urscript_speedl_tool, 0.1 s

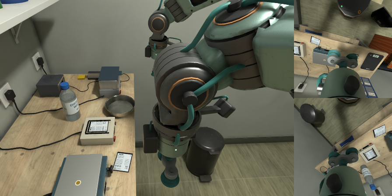R 49 355 645, 1 100 0, -33 1 -94, 40. L 47 306 196, 0 100 0, 7 0 -100, 40. Camera 619, 2 60 80, 100 -3 0

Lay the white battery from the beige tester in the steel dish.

speedl(in_tool([-0.181, 0.177, 0.101, 0.01, 0.00, 0.67]), a=5) # right
rq_move(0) # right
speedl(in_tool([0.000, 0.000, 0.000, 0.00, 0.00, 0.00]), a=5) # left
rq_move(0) # left
